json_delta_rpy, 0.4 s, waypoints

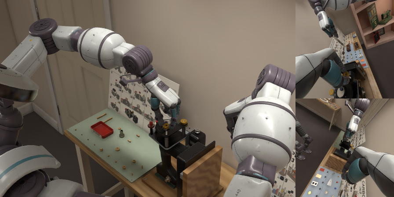R 675 -411 1179, -2 -17 -99, 11 98 -17, 0, tips 21 49 152, 25 66 155, 9 55 85. L 628 -130 1119, 0 -3 -100, -31 95 -3, 7, tips 21 -40 153, 23 -77 155, 9 -56 79. Base. Camera -111 -908 1948, 54 63 -56, 75 -67 -4

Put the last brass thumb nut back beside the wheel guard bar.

{"right": {"position": {"x": 0.0, "y": 0.6, "z": 0.4}, "thumb": {"thumb_x": 0.1, "thumb_y": 2.2, "thumb_z": -0.4}, "index": {"index_x": 0.9, "index_y": -2.3, "index_z": -0.6}, "middle": {"middle_x": 0.0, "middle_y": -0.3, "middle_z": 0.5}}, "left": {"position": {"x": -0.8, "y": -0.5, "z": -10.0}, "rotation": {"roll": -0.3, "pitch": -0.2, "yaw": 0.0}, "grip": 0.00, "thumb": {"thumb_x": 0.9, "thumb_y": -14.1, "thumb_z": -4.5}, "index": {"index_x": 2.3, "index_y": 15.0, "index_z": -4.3}, "middle": {"middle_x": 0.0, "middle_y": 0.8, "middle_z": 0.6}}, "base": {"forward": -0.1, "left": 0.1, "turn_left": 0.0}}
